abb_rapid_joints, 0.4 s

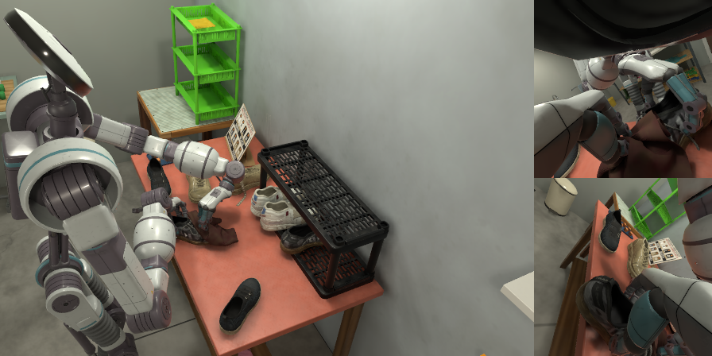R joints 22 12 -67 111 -6 -72 10, 390 197 54, 26 -17 -95, 55 83 0, 75, tips 21 11 153, 30 106 155, 6 106 154. L joints 49 34 -61 81 106 -101 -108, 470 116 87, -31 -19 -93, 79 49 -36, 0, tips 20 -40 153, 33 -61 154, 7 -60 154. Torso joints 562. Base. Camera -20 -1189 1399, 40 69 -61, 88 -46 7
T_ROB_R: MoveAbsJ [22.1,12.5,-67.2,111.1,-6.2,-71.5,9.6], vmax, fine, tool0;
T_ROB_R: g_MoveTo 75.1;
T_ROB_R: Set_thumb [21.0,10.5,153.3];
T_ROB_R: Set_index [29.8,106.1,154.5];
T_ROB_R: Set_middle [5.8,105.9,154.3];
T_ROB_L: MoveAbsJ [48.6,33.6,-61.1,80.5,106.2,-100.7,-108.1], vmax, fine, tool0;
T_ROB_L: g_MoveTo 0.2;
T_ROB_L: Set_thumb [20.1,-39.9,153.2];
T_ROB_L: Set_index [33.1,-60.8,154.4];
T_ROB_L: Set_middle [7.1,-60.3,154.1];
Set_torso [561.6];
Set_base [0.0,0.0,0.0];

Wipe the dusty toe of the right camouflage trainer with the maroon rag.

T_ROB_R: MoveAbsJ [22.2,12.5,-67.2,111.1,-6.0,-71.5,9.5], vmax, fine, tool0;
T_ROB_R: g_MoveTo 60.3;
T_ROB_R: Set_thumb [20.0,13.5,153.3];
T_ROB_R: Set_index [29.5,103.7,154.6];
T_ROB_R: Set_middle [5.8,106.5,154.4];
T_ROB_L: MoveAbsJ [48.5,32.2,-61.1,78.8,105.7,-100.8,-108.5], vmax, fine, tool0;
T_ROB_L: g_MoveTo 0.0;
T_ROB_L: Set_thumb [24.3,-68.0,143.1];
T_ROB_L: Set_index [28.0,-43.0,146.2];
T_ROB_L: Set_middle [7.1,-51.4,149.0];
Set_base [-0.1,0.1,0.0];
